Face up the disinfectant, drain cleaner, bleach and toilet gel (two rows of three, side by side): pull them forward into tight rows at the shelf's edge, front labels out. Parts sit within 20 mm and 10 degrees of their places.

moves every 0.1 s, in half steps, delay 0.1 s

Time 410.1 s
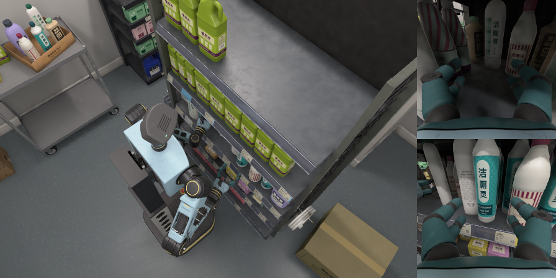C562 R520885406558500582582500442080t518452631i519548631m481548631r481452631e452846307 L491886503544500590590500456083t518550631i519451631m481451631r481549631e398868477

L389506435500520500500e401462523
L375506460502522500500t500503500i500496500m500497500r500503500e393442534
L368504484502520500500i500497500
L369502500502520500500
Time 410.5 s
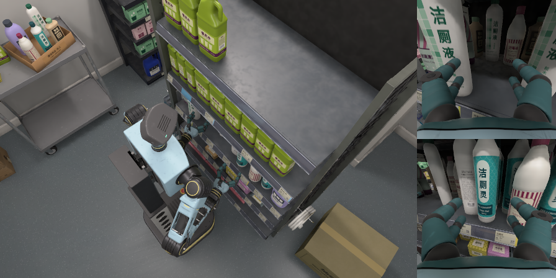C562 R520885406558500582582500442080t518452631i519548631m481548631r481452631e452846306 L474887492554500584584500446088t518552631i519448631m481448631r481552632e383863479

L381502508502518500500
L396500511502516500500
L416500509500512500500
L437500509500508500500
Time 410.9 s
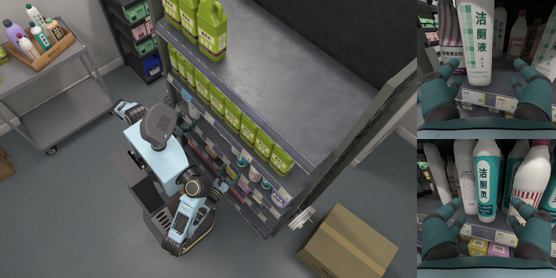C562 R520885406558500582582500442080t518452631i519548631m481548631r481452631e452846306 L456887493563500578578500437090t518553631i519447631m481447631r481553632e369849487

L460500506
L480500504502502500500
hold
hold
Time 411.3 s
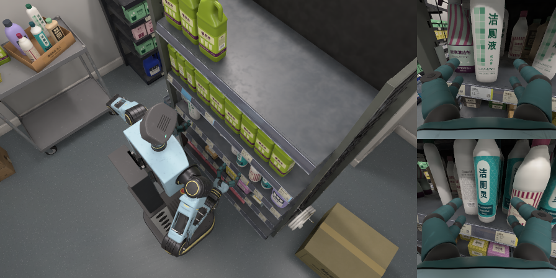C562 R520885406558500582582500442080t518452631i519548631m481548631r481452631e452846307 L449888494565500576576500435090t518553631i519447631m481447631r481553632e365842490

hold
L516500517
L534500536
L554500562
L567500576
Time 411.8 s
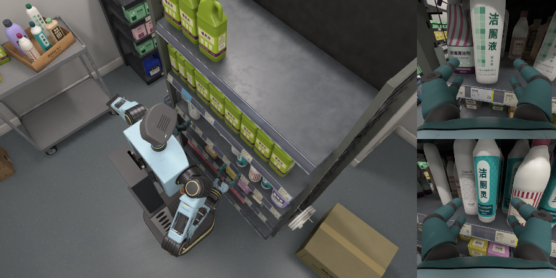C562 R520885406558500582582500442080t518452631i519548631m481548631r481452631e452846307 L451888496565500576576500435090t518553631i519447631m481447631r481553632e365842490

L569498578
L564498571
L551498557e524502517
L538498545
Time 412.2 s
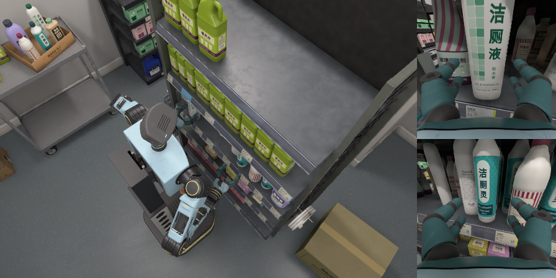C562 R520885407558500582582500442080t518452631i519548631m481548631r481452631e452846307 L461888508565499576576501435090t518553631i519447631m481447631r481553632e369844492

L524498528
hold
hold
Lt500493501i500505500m500505500r500496500
